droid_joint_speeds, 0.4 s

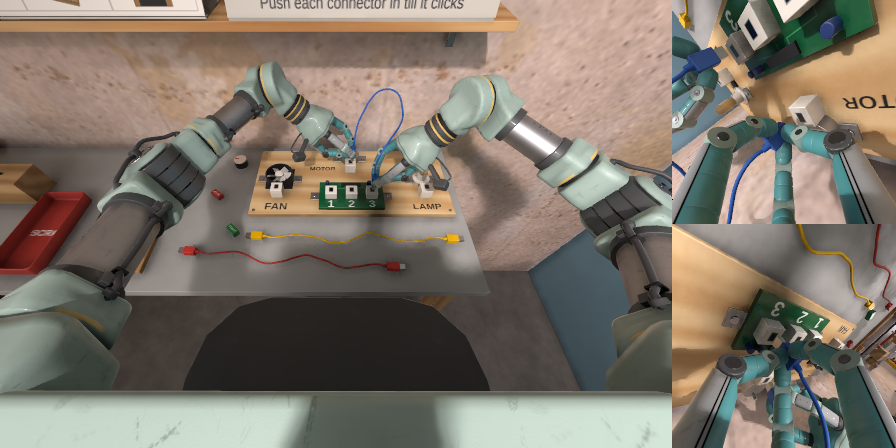R joints 68 39 -63 93 -110 88 111, 539 -100 79, 3 60 -80, -3 80 60, 5, tips 0 -4 144, 14 6 145, -12 5 146. L joints 72 12 -62 51 -105 87 94, 638 -32 73, -2 -72 -70, -1 70 -72, 8, tips 0 5 144, 13 -8 146, -13 -8 146. Torso joints 346. Base. Head 0 54. Camera 101 -1 520, 58 0 -82, 0 -100 0

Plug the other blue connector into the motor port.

[-0.01, 0.00, 0.00, -0.01, 0.01, 0.00, -0.01, 0.89, 0.000, 0.000, 0.000, 0.000, 0.000, 0.000, 0.000, 0.000, 0.000, 0.00, 0.00, 0.00, 0.00, 0.00, 0.00, 0.00, 0.90, 0.000, 0.000, 0.000, 0.000, 0.000, 0.000, 0.000, 0.000, 0.000, 0.000, 0.000, 0.000, 0.000, 0.00, 0.00]
